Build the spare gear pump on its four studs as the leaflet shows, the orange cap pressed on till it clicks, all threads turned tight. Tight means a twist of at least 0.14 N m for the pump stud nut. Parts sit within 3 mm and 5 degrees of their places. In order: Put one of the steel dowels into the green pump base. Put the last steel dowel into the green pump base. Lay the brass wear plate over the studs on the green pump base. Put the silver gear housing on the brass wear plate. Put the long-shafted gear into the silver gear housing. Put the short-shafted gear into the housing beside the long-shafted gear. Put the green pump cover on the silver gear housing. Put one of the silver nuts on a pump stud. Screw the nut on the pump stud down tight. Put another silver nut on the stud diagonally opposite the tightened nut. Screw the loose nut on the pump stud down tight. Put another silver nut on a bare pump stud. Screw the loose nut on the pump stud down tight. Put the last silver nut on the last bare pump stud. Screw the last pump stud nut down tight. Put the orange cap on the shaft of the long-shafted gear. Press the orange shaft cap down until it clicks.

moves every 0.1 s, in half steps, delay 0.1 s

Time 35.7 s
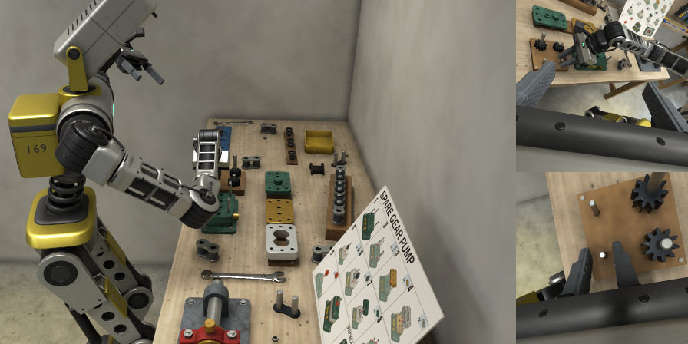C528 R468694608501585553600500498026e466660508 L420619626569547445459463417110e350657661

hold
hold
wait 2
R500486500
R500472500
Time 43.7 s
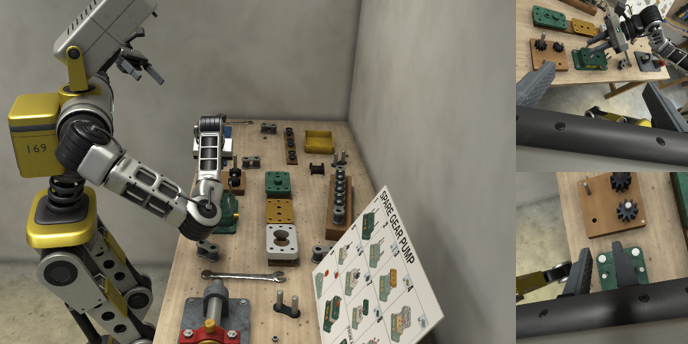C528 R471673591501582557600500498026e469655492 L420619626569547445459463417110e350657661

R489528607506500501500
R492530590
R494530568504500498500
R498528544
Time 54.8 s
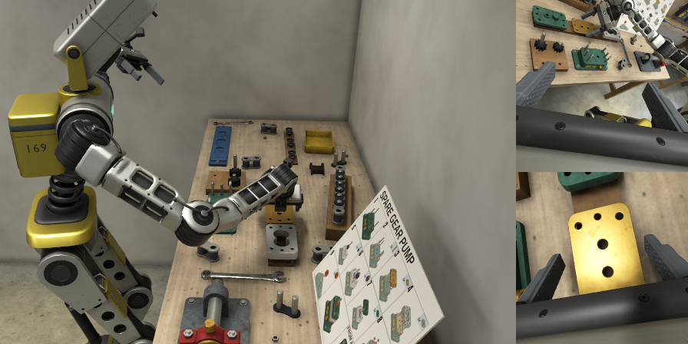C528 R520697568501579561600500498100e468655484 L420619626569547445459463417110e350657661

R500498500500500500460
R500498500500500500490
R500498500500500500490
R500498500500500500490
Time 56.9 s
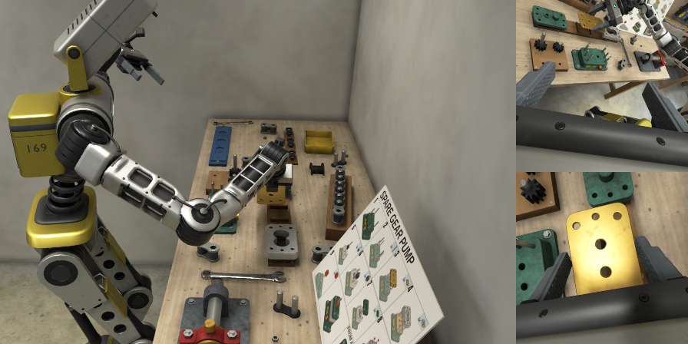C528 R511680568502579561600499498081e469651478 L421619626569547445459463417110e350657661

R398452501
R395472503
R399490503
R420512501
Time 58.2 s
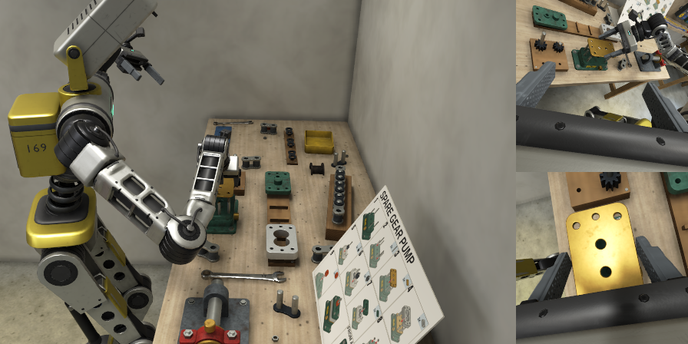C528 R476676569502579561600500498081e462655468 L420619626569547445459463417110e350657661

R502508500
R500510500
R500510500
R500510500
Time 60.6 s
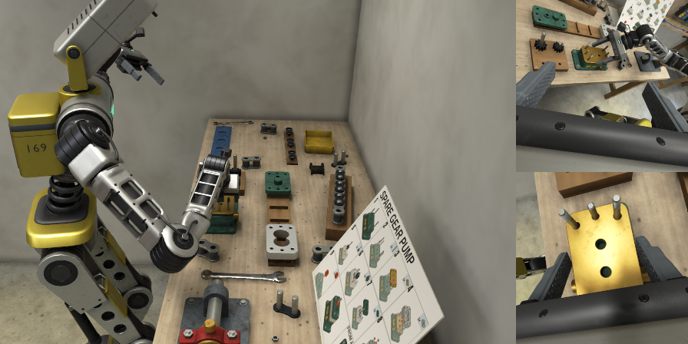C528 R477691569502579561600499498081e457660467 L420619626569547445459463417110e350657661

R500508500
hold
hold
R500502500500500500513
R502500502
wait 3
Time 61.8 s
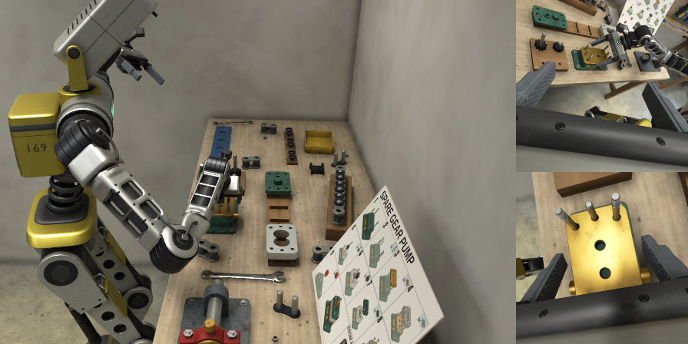C528 R477692570502579561600499498094e457661467 L420619626569547445459463417110e350657661

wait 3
R498502498
hold
R500500500
hold
R500498500
R500488496
R501474492
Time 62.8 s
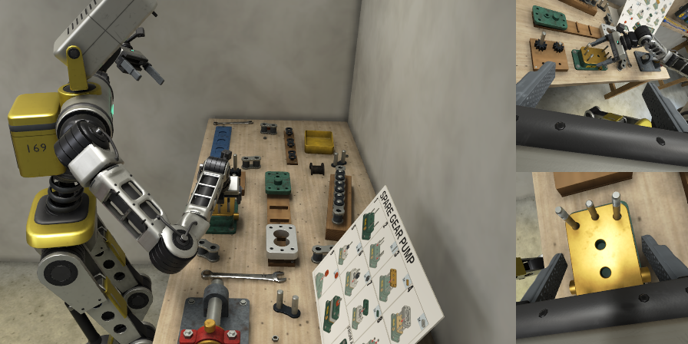C528 R477692569502579561600499498094e457661467 L420619626569547445459463417110e350657661

R507462489
R516454483500500500506
R533448471
R550444460
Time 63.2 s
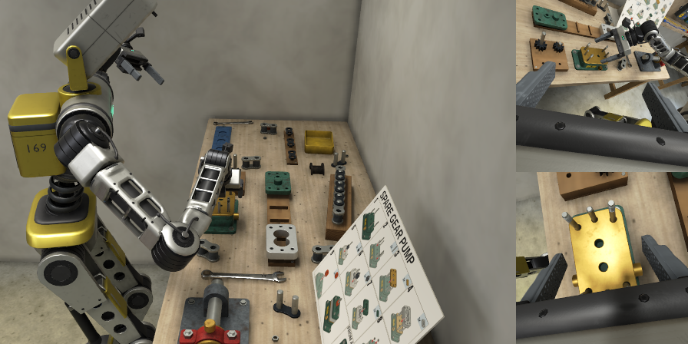C528 R478684567502579561600499498101e459657465 L420619626569547445459463417110e350657661

R569448444
R584454431
R593466424
R595480422
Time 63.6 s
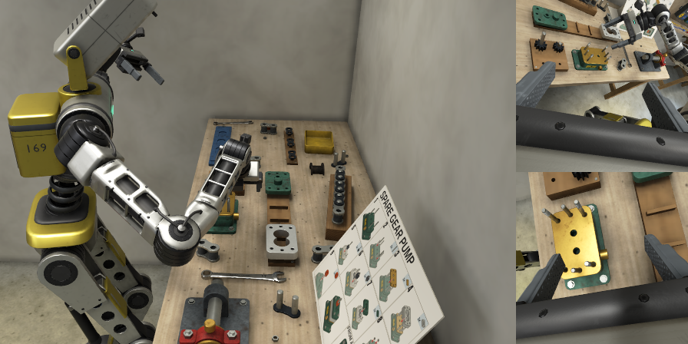C528 R492673555502579561600499498100e460649459 L420619626569547445459463417110e350657661

R594496418500502502500
R590510415
R575530418500500500500
R559542427
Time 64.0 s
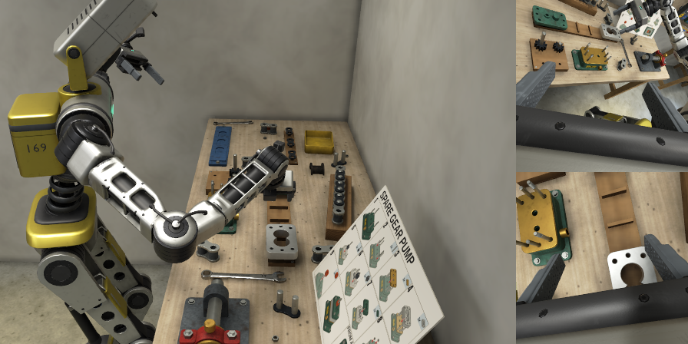C528 R513671537501579561600501497100e460645456 L420619626569547445459463417110e350657661

R529552442
R505554460
R494544477
R491530491
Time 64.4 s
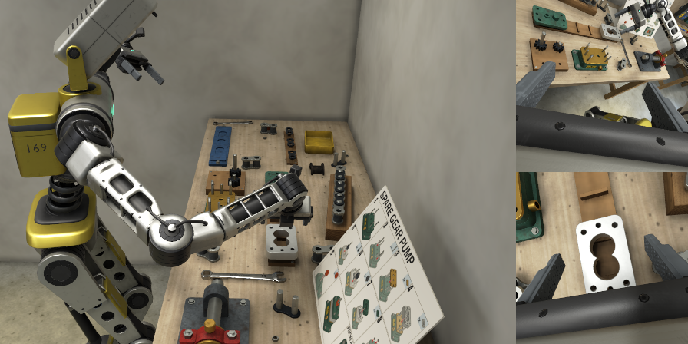C528 R520682524501579561600501498100e458646454 L420619626569547445459463417110e350657661

R492514497
hold
R500500500
hold
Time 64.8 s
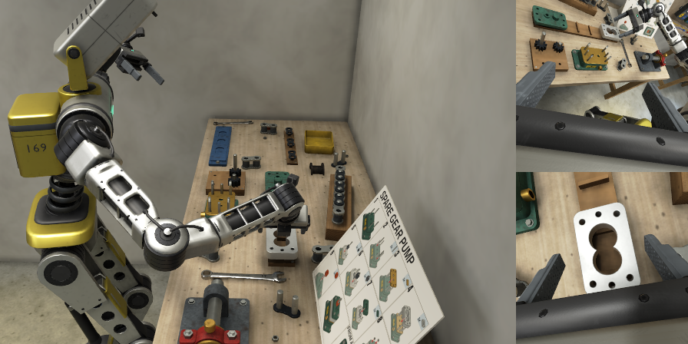C528 R519686523501579561600500498100e456647453 L420619626569547445459463417110e350657661

R500504502
R501518506
R501536512
R501540514
R501534514
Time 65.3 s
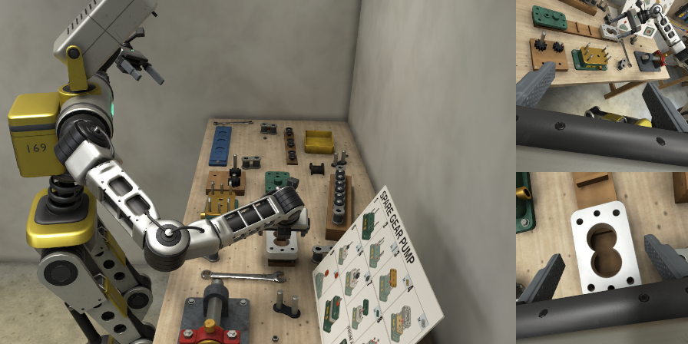C528 R519690524501579561600500498100e456649454 L420619626569547445459463417110e350657661

R501526508
R499518506
R500510504
R500504502500500500460
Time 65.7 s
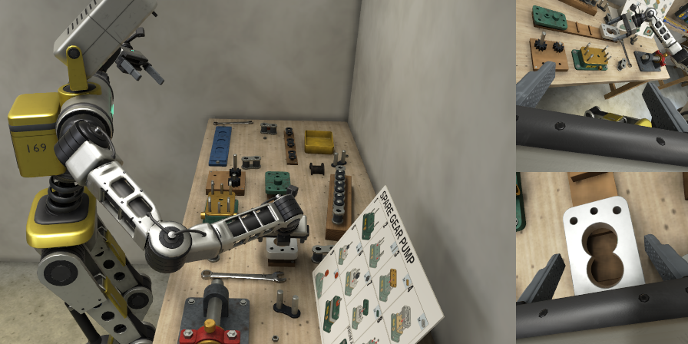C528 R519696526501579561600500498100e456651456 L420619626569547445459463417110e350657661

R500500500500500500460
R500500500500500500460
R500500500500500500490
R500500500500500500490
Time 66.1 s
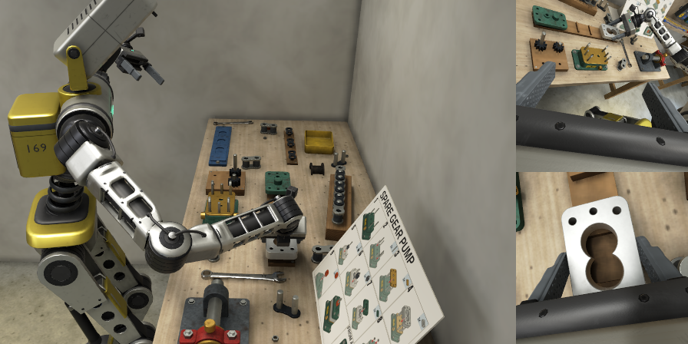C528 R519696527501579561600500498081e456651456 L420619626569547445459463417110e350657661

R500500500500500500490
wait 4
R500488500
R500474500
R500458502
R493450507
R480444520
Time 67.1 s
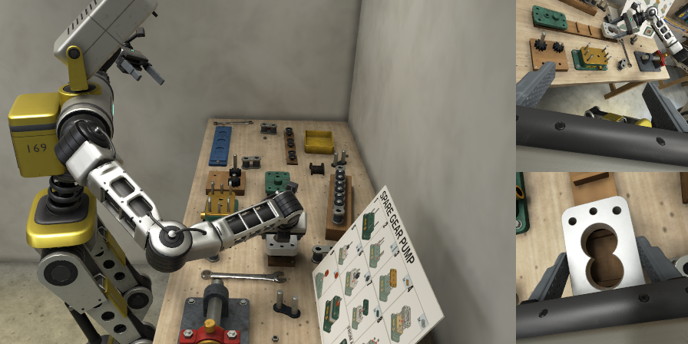C528 R519692527501579561600500498081e457650455 L420619626569547445459463417110e350657661

R467440533
R450438548
R436440563
R427448572
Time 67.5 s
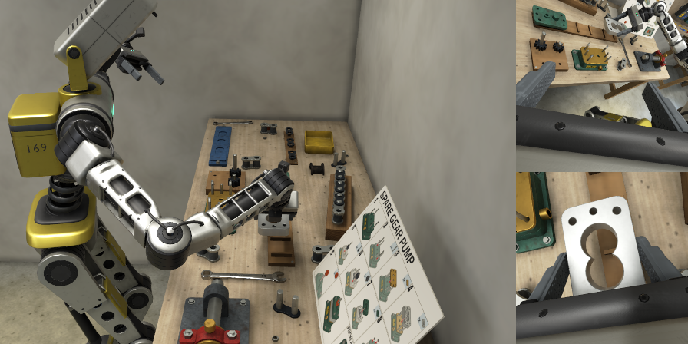C528 R512680534502579561600500498081e457647453 L421619626569547445459463417110e350657661

R423456576
R421464577
R419472579
R419484577
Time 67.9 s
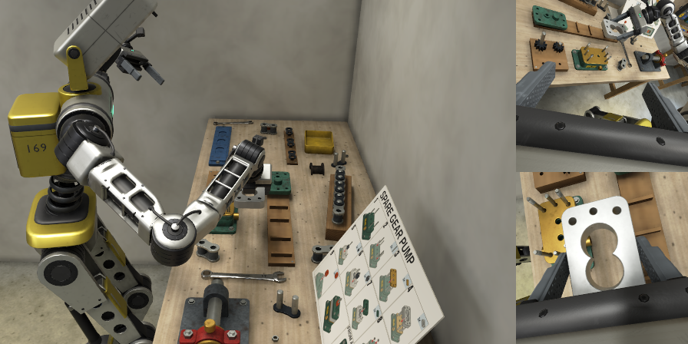C528 R496670550502579561600500498081e460647456 L420619626569547445459463417110e350657661

R425498574
R441514559
R456524542
R474528522
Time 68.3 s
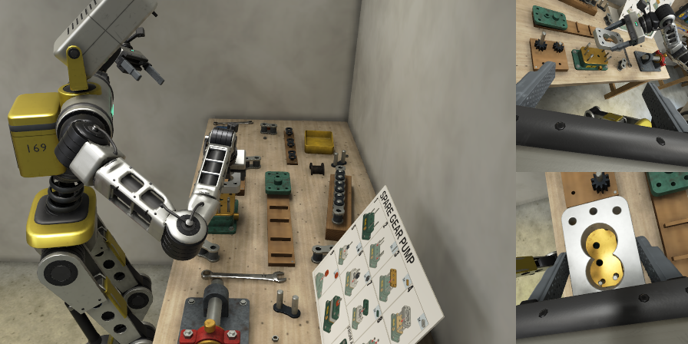C528 R480670566502579561600500498081e463650466 L420619627569547445459463417110e350657661

R489524509
R498514502
R500504500
hold
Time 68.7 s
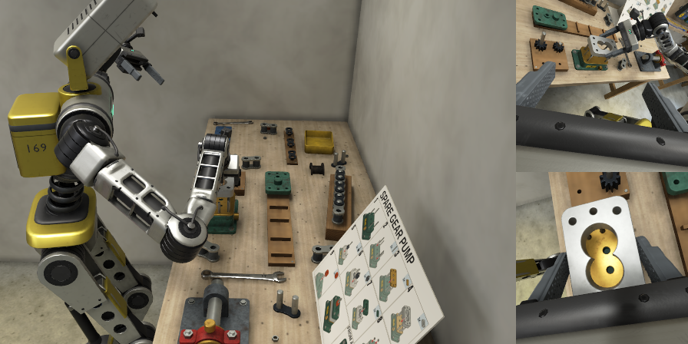C528 R476675569501579561600500498081e463654468 L420619626569547445459463417110e350657661

hold
hold
R500502500
R500506500502500500500
R498510500
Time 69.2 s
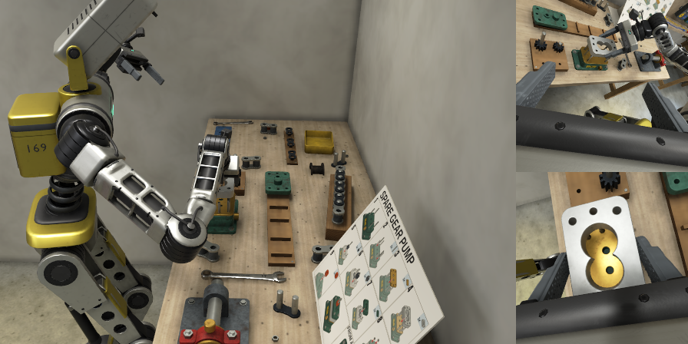C528 R476676569501579561600500498081e462654468 L420619626569547445459463417110e350657661

R500510498
R500508498
R500508500
R498508500
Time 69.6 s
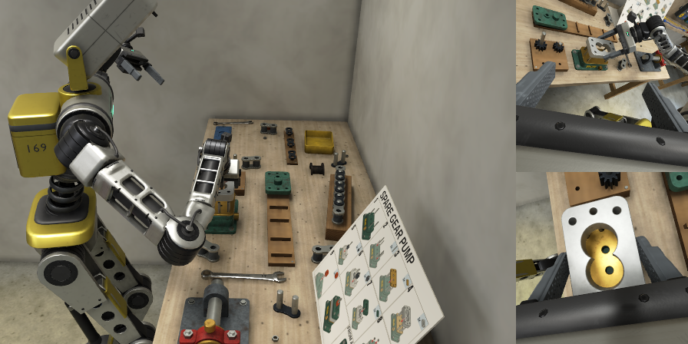C528 R477679569501579562600500498081e461655467 L420619626569547445459463417110e350657661

R498508500
R500508498
R500510498
R500510500
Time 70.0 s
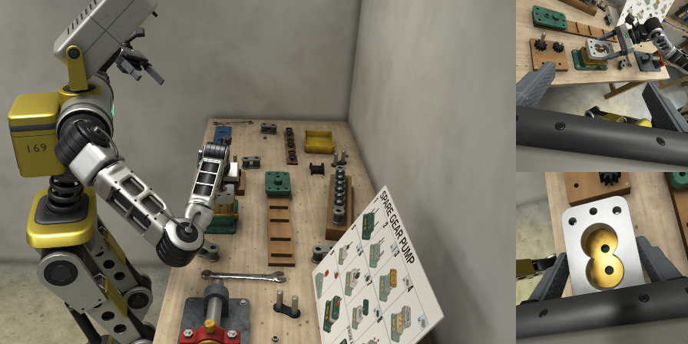C528 R476681569501579562600500498081e461656467 L420619626569547445459463417110e350657661

R500508500
R500510500
R500508498
R498508500
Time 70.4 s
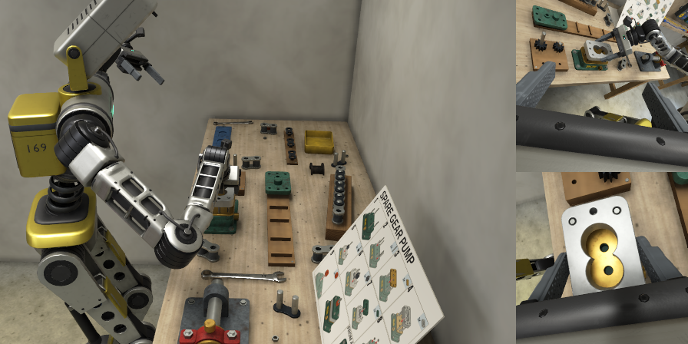C528 R476684569501579562600500498081e460657467 L420619626569547445459463417110e350657661

R500508500
R500508500
R500508498
R498508498
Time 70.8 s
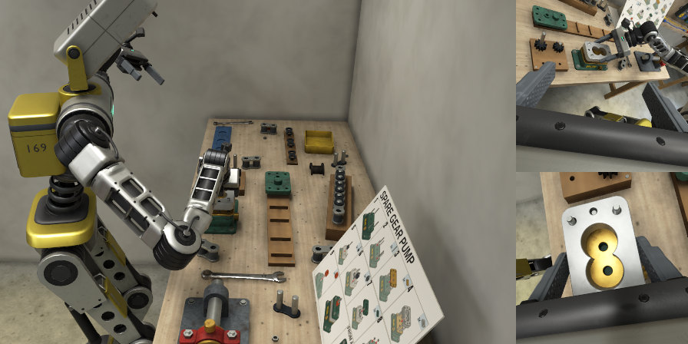C528 R476686569501579562600500498081e459658466 L420619626569547445459463417110e350657661

R500508498
R500510498
R498510500
R498508500
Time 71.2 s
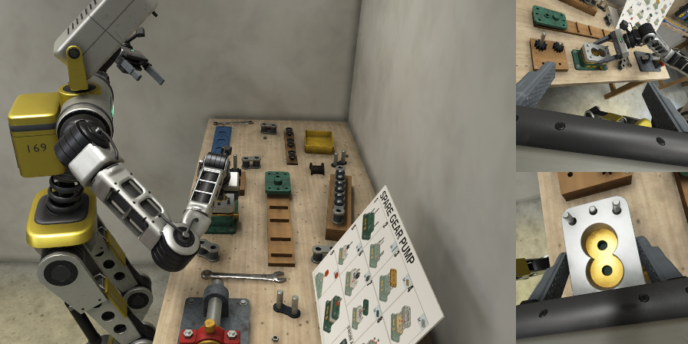C528 R476688569501579562600500498081e458658466 L420619627569547445459463417110e350657661

R500506498
R500504498
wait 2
R500502500500500500513
R500500500
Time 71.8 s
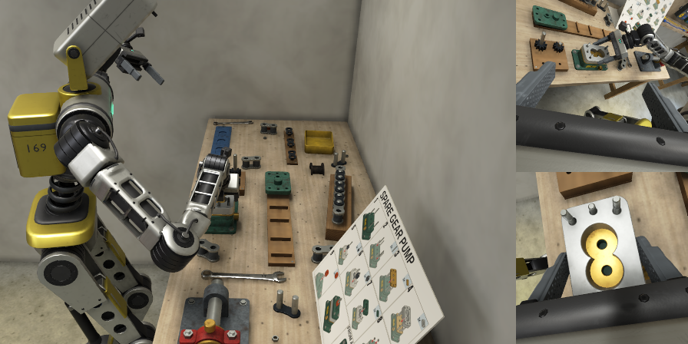C528 R476689569501579561600500498081e458659466 L420619627569547445459463417110e350657661

R500498500
hold
hold
hold
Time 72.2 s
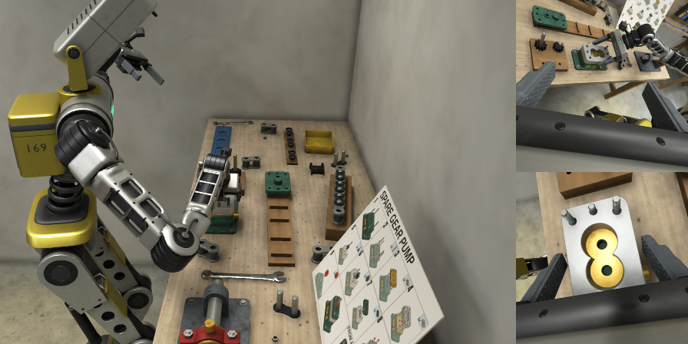C528 R476689569501579561600500498094e458659466 L420619626569547445459463417110e350657661

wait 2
R498488496
R499474490
R501460486
R501452488500500500460
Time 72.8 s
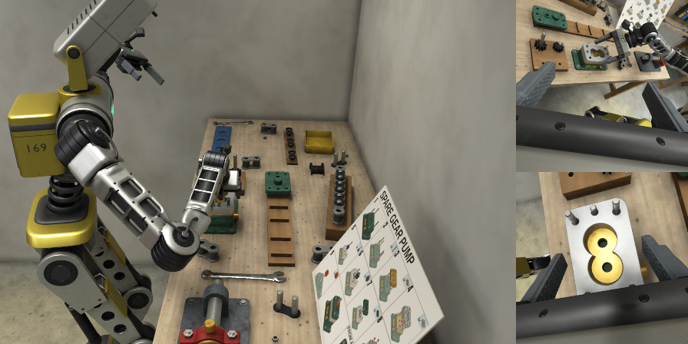C528 R476686567502579561600500498094e458658465 L420619626569547445459463417110e350657661

R504450502500500500460
R506452527500500500460
R512456565500500502472
R518460598
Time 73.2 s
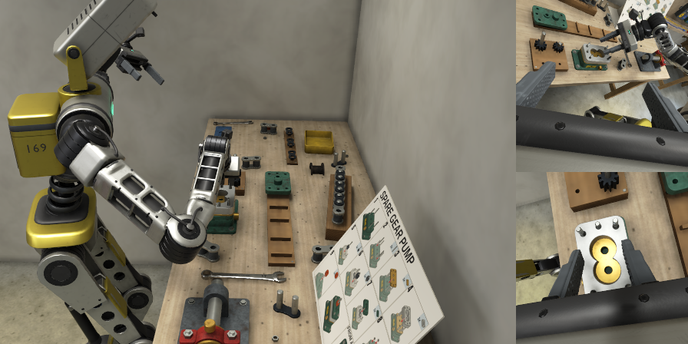C528 R477675570502579562600500498033e462654467 L420619626569547445459463417110e350657661

R520470616500500500500
R521480624
R521490626
R519498624
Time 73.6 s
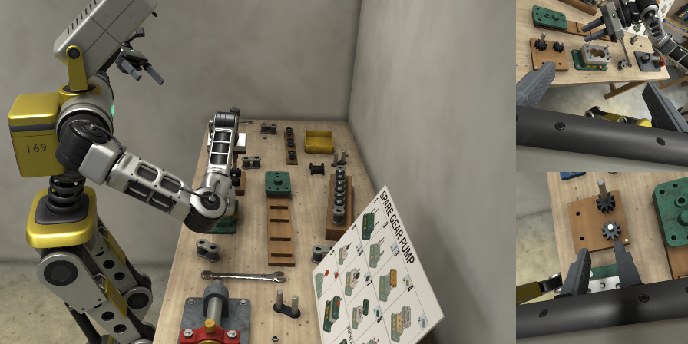C528 R482669596501579561600501498030e471652492 L420619626569547445459463417110e350657661

R517508606
R515518584
R511524557
R505524535
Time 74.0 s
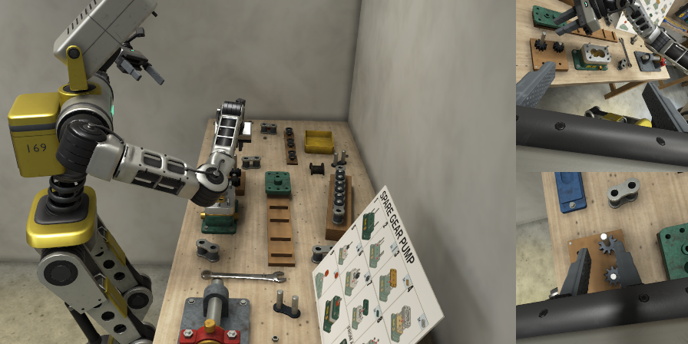C528 R485671617501579561600501498030e471648514 L420619626569547445459463417110e350657661

R503516514
hold
hold
hold
R499520506
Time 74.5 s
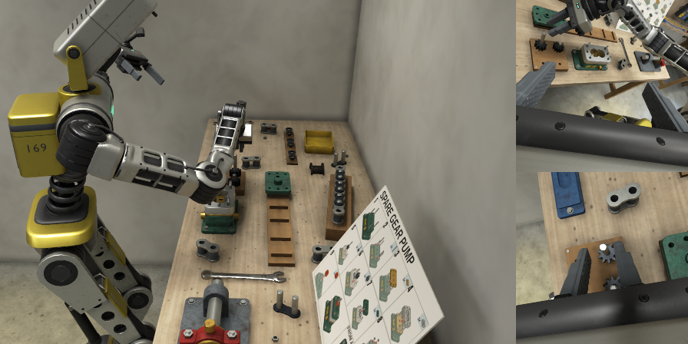C528 R486674620501579561600500498030e470648518 L420619626569547445459463417110e350657661

R499540514
R499544516
R501536514
R501528508
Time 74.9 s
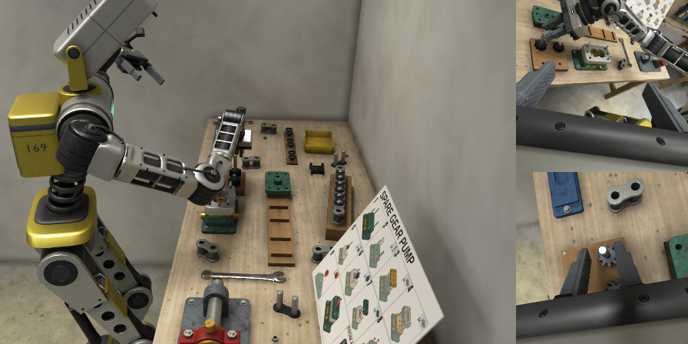C528 R485680622501579561600500498030e469650520 L420619627569547445459463417110e350657661

R499520506
hold
R500502502500500500470
hold
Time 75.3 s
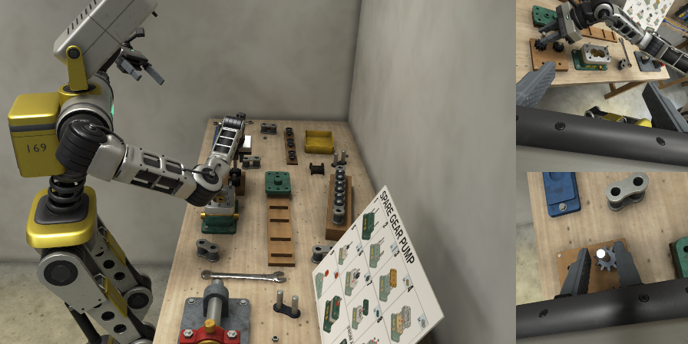C528 R485685624501579561600500498030e467652521 L420619626569547445459463417110e350657661

hold
hold
hold
hold
R500486500
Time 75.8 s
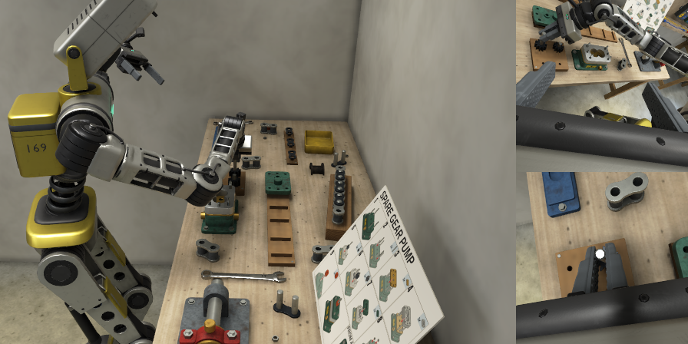C528 R486685624501579561600500498011e467652521 L420619626569547445459463417110e350657661

R500472500500500500500
R500456500
R498446498
R499440494
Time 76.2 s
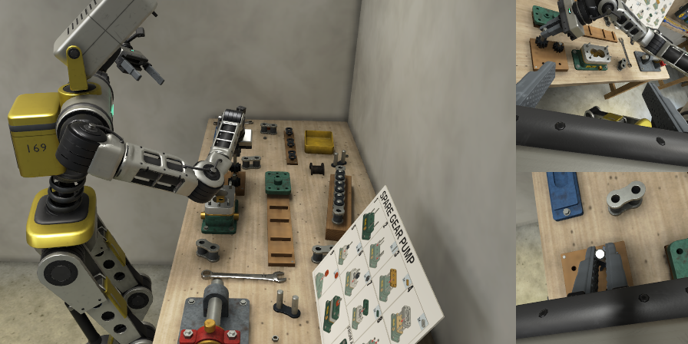C528 R485678624501579561600500498011e468649521 L420619627569547445459463417110e350657661

R497438484e511482493
R492440455
R487444425
R483452398
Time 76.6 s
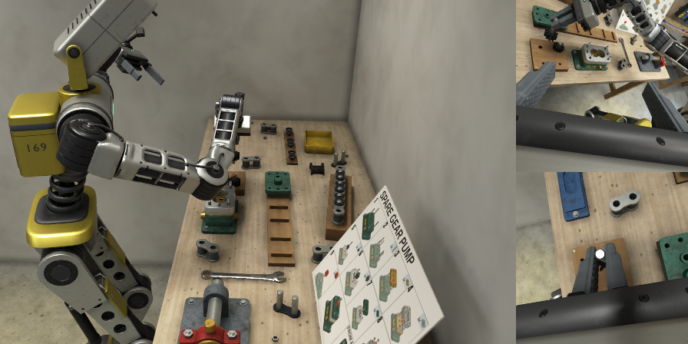C528 R484665617502579561600500497011e471646518 L420619627569547445459463417110e350657661

R480462386
R478474382
R478482384
R481494394
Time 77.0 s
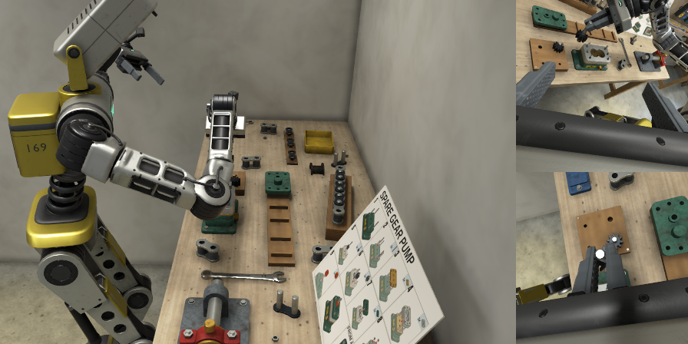C528 R480657593502579562600500497011e474646497 L420619626569547445459463417110e350657661

R484504410
R486520431
R490532451
R496540476
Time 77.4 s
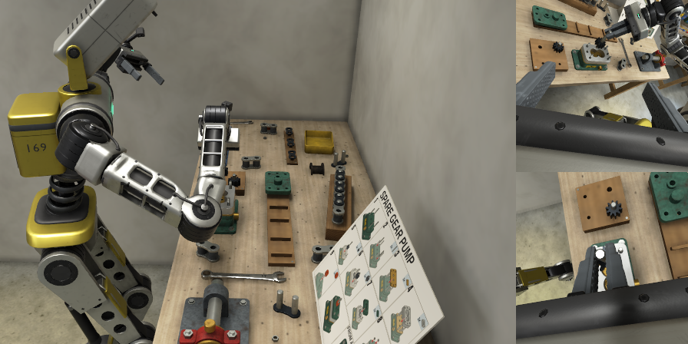C528 R476660575502579561600500497011e470648478 L420619626569547445459463417110e350657661

R499544492
R500540498
R500532500
R500516500
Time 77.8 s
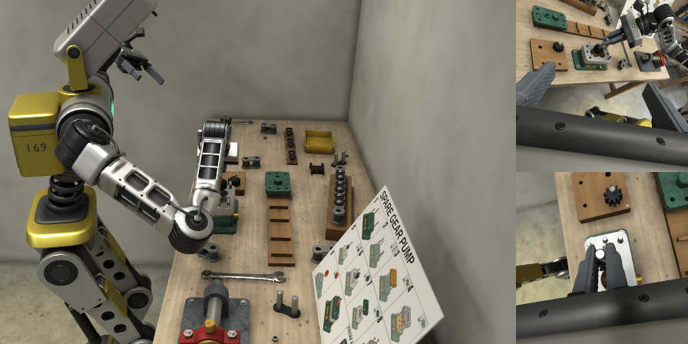C528 R476669573501579561600500498011e466652473 L420619626569547445459463417110e350657661

R500506500
hold
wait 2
R500502500
R500506500
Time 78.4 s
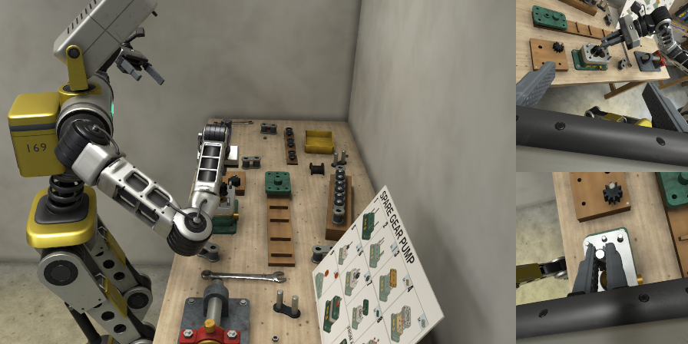C528 R476670573501579561600500498011e465653473 L420619626569547445459463417110e350657661

R500508500
R500508500
R500508500
R500508500
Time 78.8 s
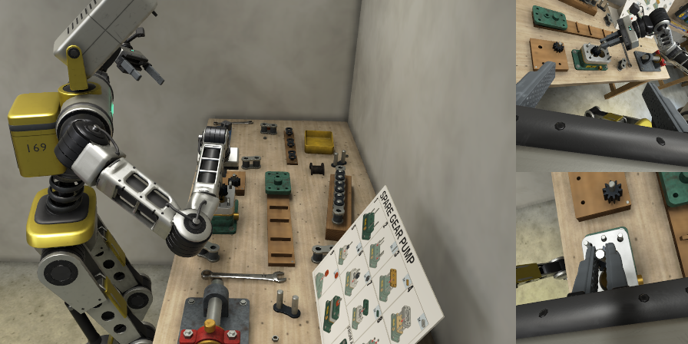C528 R476672573501579561600500498011e465654473 L420619626569547445459463417110e350657661

R500508500
R500510500
R500510500
R500510498
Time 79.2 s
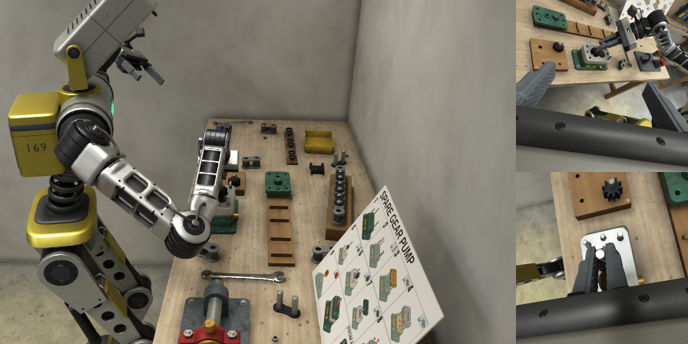C528 R476674573502579561600500498011e464655472 L420619626569547445459463417110e350657661

R498508500
R498508500
R498508500
R498508500
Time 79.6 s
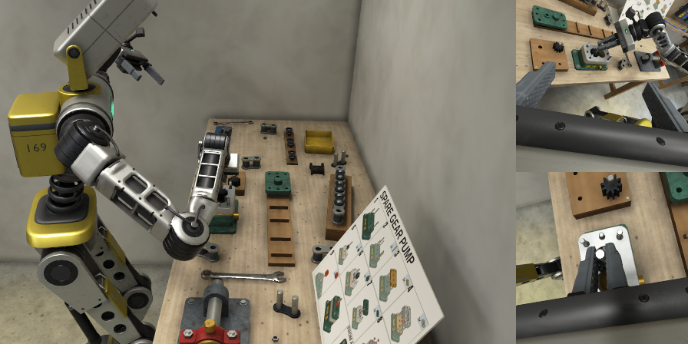C528 R476676573502579561600500497011e463656472 L420619626569547445459463417110e350657661

R498508500
R498508500
hold
hold
